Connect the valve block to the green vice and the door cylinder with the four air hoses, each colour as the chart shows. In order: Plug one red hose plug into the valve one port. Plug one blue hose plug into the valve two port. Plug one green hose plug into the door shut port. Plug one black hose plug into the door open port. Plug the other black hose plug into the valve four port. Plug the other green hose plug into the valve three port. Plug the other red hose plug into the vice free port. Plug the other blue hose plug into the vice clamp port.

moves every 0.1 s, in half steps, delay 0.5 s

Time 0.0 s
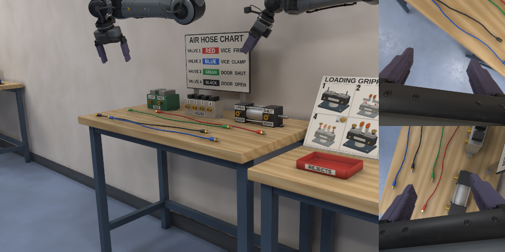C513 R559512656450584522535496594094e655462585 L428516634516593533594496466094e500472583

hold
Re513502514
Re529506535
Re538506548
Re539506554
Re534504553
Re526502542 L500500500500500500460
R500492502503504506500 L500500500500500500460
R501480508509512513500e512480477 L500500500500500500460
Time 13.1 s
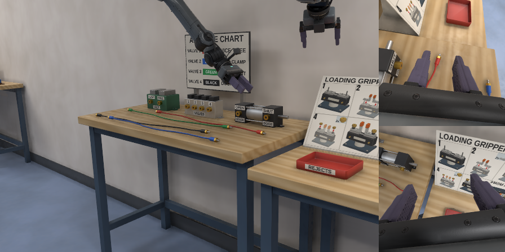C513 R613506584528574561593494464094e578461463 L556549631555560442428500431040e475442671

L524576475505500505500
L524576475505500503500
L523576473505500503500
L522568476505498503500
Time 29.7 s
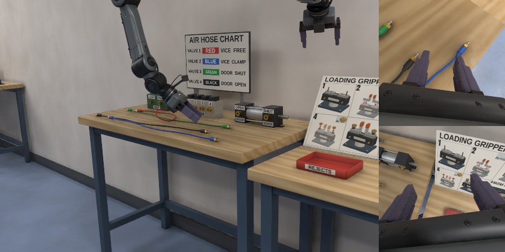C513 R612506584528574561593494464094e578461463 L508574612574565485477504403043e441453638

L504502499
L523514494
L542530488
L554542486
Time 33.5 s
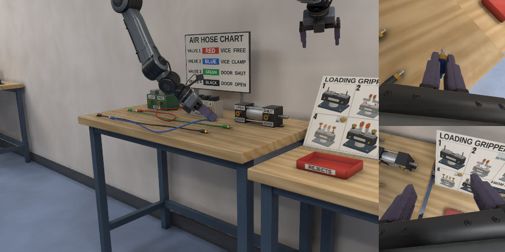C513 R612505584528574561593494464094e578461463 L523571613575566506507500400014e441458632

L480490610502472500500
L471496607502474500500
L461500603500478500500
L454504598500482500500
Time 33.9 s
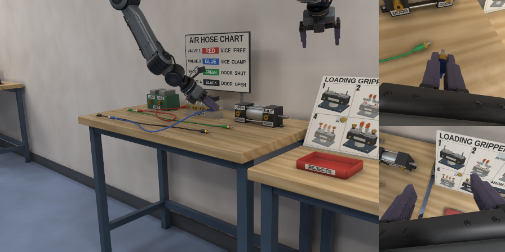C513 R612505584528574561593494464094e578461463 L525566635572566523531500405014e440455634

L447508594500484500500
L441510588500486500500
L435512588500488502500
L435514586500490502500
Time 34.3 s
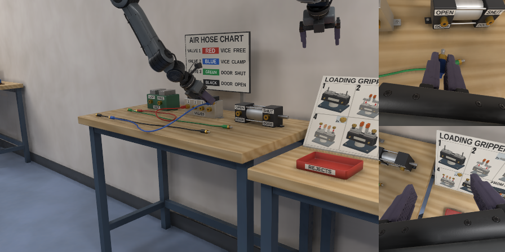C513 R612505584528574561593494464094e578461463 L521564659565565538551500414014e440453638

L434516584500490500500
L442518582500490500500
L458524579500490502500
L479530573500492502500
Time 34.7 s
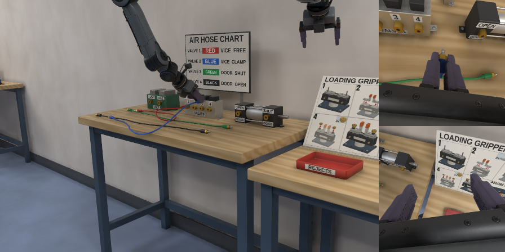C513 R612505584528574561593494464094e578461463 L510566681560565546561499421014e440451640

L501536561
L515536548500498500500
L523534536500498500500
L519524523
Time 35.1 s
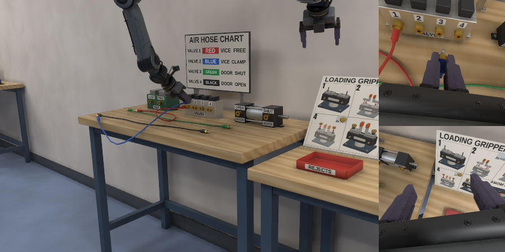C513 R612506584528574561593494464094e578461463 L494570702556565551568500426014e445454642

L510510508
hold
hold
L500500500
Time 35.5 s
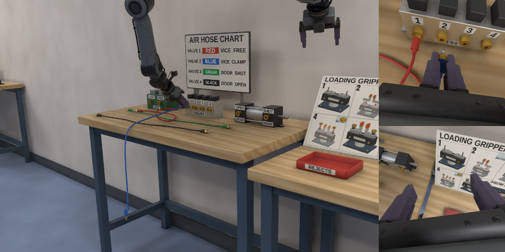C513 R612506584528574561593494464094e578461463 L494577714555565552570499428014e455462642

hold
hold
hold
hold
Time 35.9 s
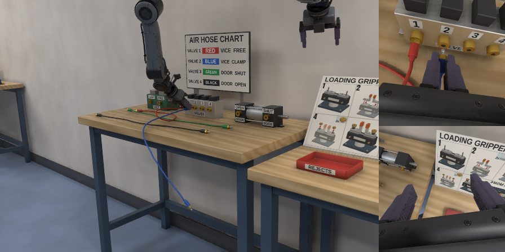C513 R612506584528574561593494464094e578461463 L497580717554565553570500429014e462466642

hold
hold
hold
hold
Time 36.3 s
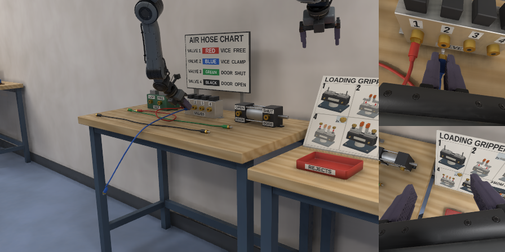C513 R612506584528574561593494464094e578461463 L497580717554565553570500429014e462466642

hold
hold
hold
hold
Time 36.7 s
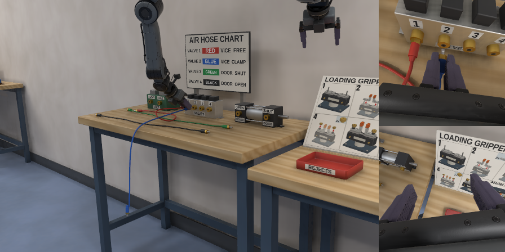C513 R612505584528574561593494464094e578461463 L497580717554565553570500429014e462466642

hold
hold
hold
hold
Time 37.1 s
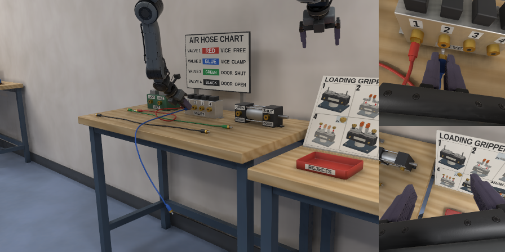C513 R612506584528574561593494464094e578461463 L497580717554565553570500429014e462466642

hold
hold
hold
hold
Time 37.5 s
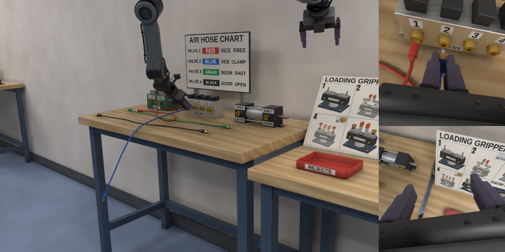C513 R612505584528574561593494464094e578461463 L497580717554565553570500429014e462466642

hold
hold
hold
hold
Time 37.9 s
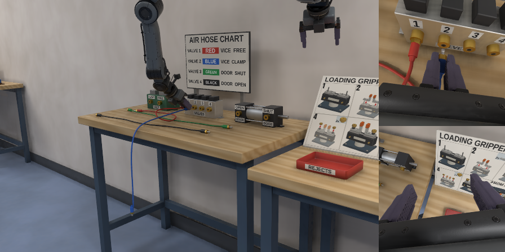C513 R612506584528574561593494464094e578461463 L497580717554565553570500429014e462466642

hold
hold
hold
hold
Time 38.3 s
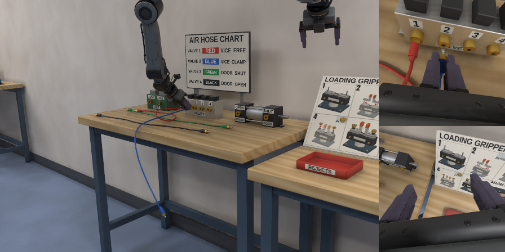C513 R612506584528574561593494464094e578461463 L497580717554565553570500429014e462466642

hold
hold
hold
hold
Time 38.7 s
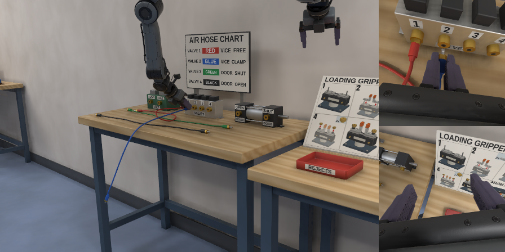C513 R612505584528574561593494464094e578461463 L497580717554565553570500429014e462466642

hold
hold
hold
hold
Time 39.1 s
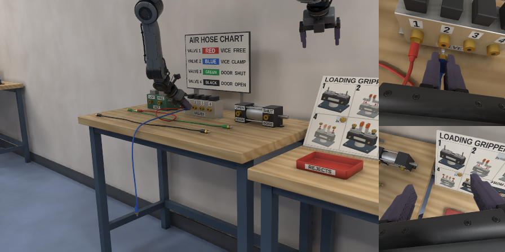C513 R612505584528574561593494464094e578461463 L497580717554565553570500429014e462466642

hold
hold
hold
hold
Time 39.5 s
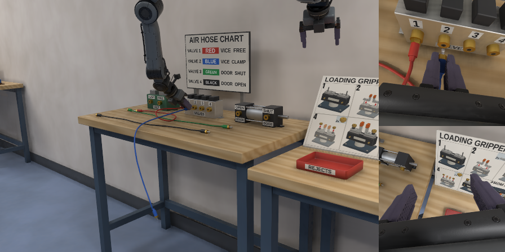C513 R612506584528574561593494464094e578461463 L497580717554565553570500429014e462466642

hold
hold
hold
hold
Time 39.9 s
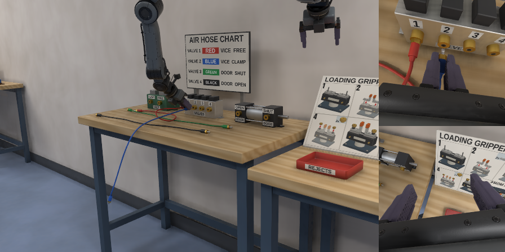C513 R612505584528574561593494464094e578461463 L497580717554565553570500429014e462466642

hold
hold
hold
hold
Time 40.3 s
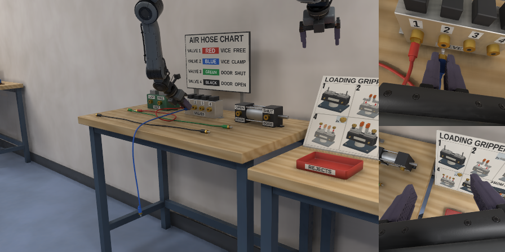C513 R612506584528574561593494464094e578461463 L497580717554565553570500429014e462466642

hold
hold
hold
hold
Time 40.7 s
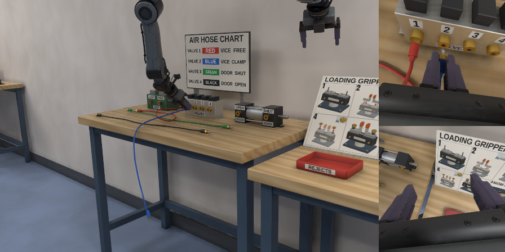C513 R612506584528574561593494464094e578461463 L497580717554565553570500429014e462466642

hold
hold
hold
hold
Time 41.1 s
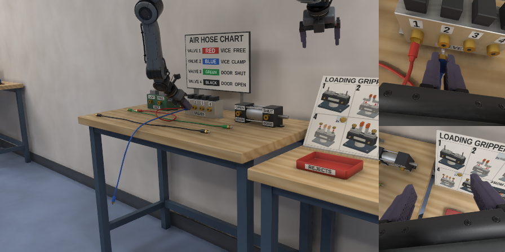C513 R612505584528574561593494464094e578461463 L497580717554565553570500429014e462466642

hold
hold
L505500505502500498500
L510500510
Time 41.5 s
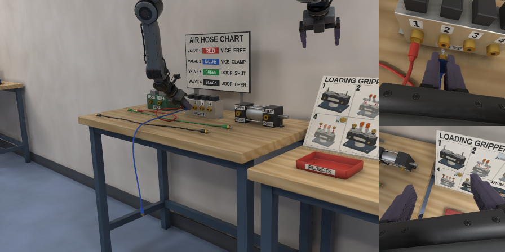C513 R612506584528574561593494464094e578461463 L497580717554565553570500429014e462466642

L515500513
L517498517502500500500
L523496522
L532492529
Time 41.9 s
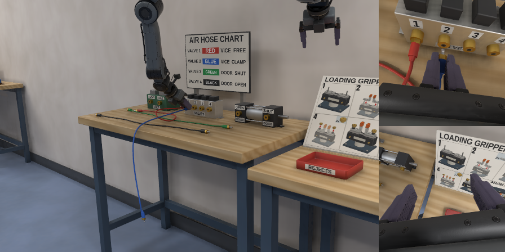C513 R612506584528574561593494464094e578461463 L497580717554565553570500429014e462466642

L537488532
L540486537
L527488525
L510492510
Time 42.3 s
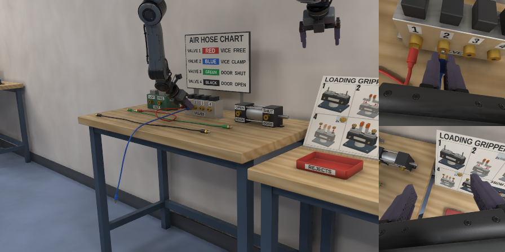C513 R612506584528574561593494464094e578461463 L499580719554565553570500429014e466468643

L502496502
L495498497
L495500497
L497500496
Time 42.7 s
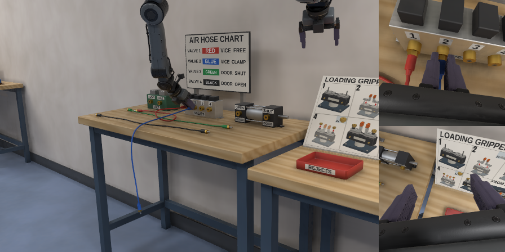C513 R612506583528575561593494465094e578461463 L501580721553567552570500429014e468467645

hold
hold
hold
hold
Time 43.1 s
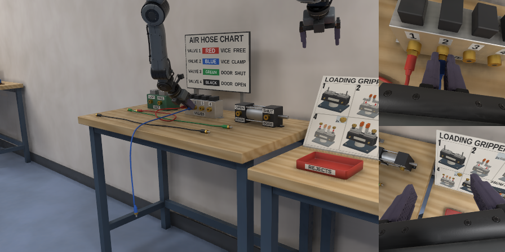C513 R613505584528574561593494464094e578461463 L501580721554565553570500429014e468468644

hold
hold
hold
hold
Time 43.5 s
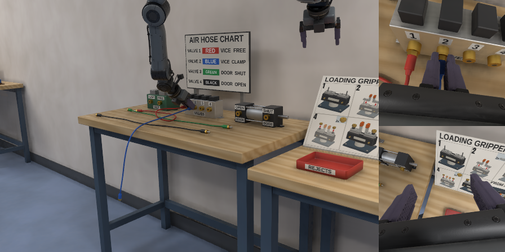C513 R613505584528574561593494464094e578461463 L501580721555564554570500429014e469469643

hold
hold
hold
hold
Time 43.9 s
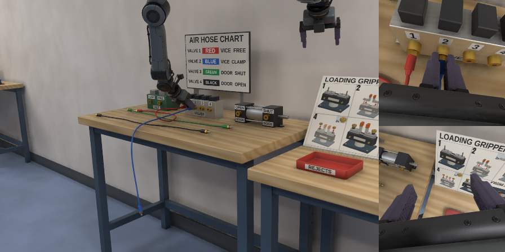C513 R613505584528574561593494464094e578461463 L501580721555564554570500429014e469469643

hold
hold
hold
hold
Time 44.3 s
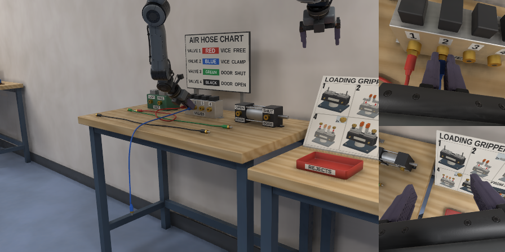C513 R613505584528574561593494464094e578461463 L501580721555564554570500429014e469469643

hold
hold
hold
hold
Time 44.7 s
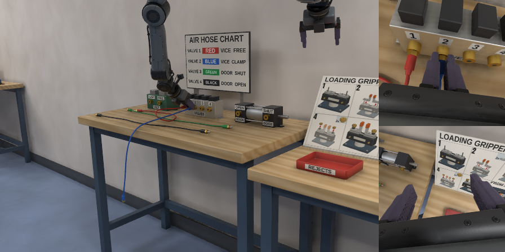C513 R613505584528574561593494464094e578461463 L501580721555564554570500429014e469469643

hold
hold
hold
hold
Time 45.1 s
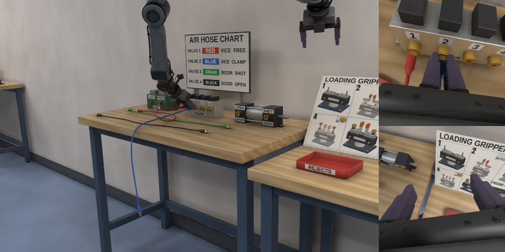C513 R613505584528574561593494464094e578461463 L501580721555564554570500429014e469469643

hold
hold
hold
hold
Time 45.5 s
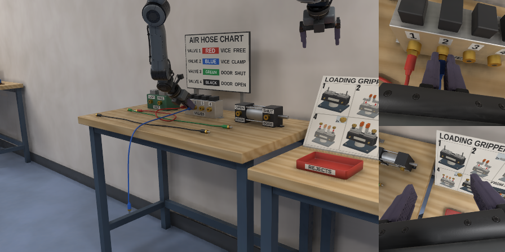C513 R613505584528574561593494464094e578461463 L501580721555564554570500429014e469469643

hold
hold
hold
hold
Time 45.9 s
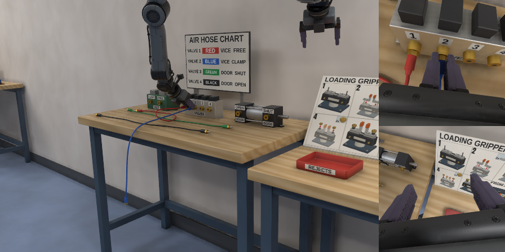C513 R613505584528574561593494464094e578461463 L501580721555564554570500429014e469469643

hold
hold
hold
hold
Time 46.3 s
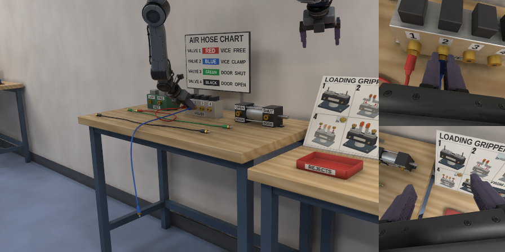C513 R613505584528574561593494464094e578461463 L501580721555564554570500429014e469469643

hold
hold
hold
hold
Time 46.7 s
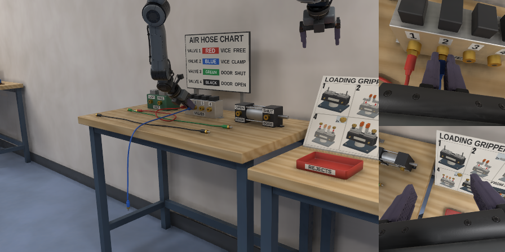C513 R613505584528574561593494464094e578461463 L501580721555564554570500429014e469469643

hold
hold
hold
hold
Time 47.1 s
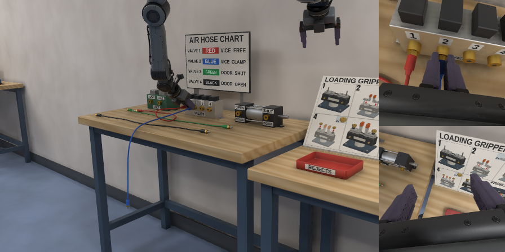C513 R613505584528574561593494464094e578461463 L501580721555564554570500429014e469469643

hold
hold
hold
hold
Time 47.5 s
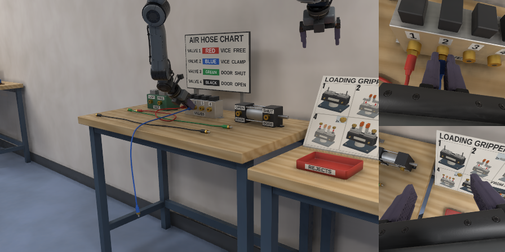C513 R613505584528574561593494464094e578461463 L501580721555564554570500429014e469469643

hold
hold
hold
hold
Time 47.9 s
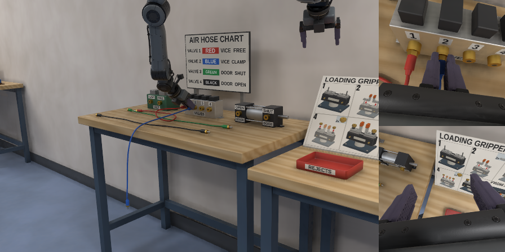C513 R613505584528574561593494464094e578461463 L501580721555564554570500429014e469469643

hold
hold
hold
hold
